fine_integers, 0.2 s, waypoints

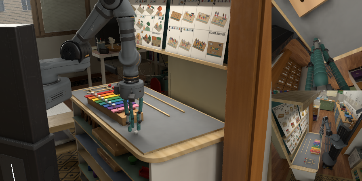R 199 -342 49, 0 0 -100, 94 -34 0, 28. Base. Camera -839 -883 586, 85 43 -31, 44 -90 -4
19937,-34225,4879,25720,18011,-82,2795,0,0,0

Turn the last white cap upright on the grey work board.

19630,-34194,4779,25693,18154,-111,2795,16,0,0
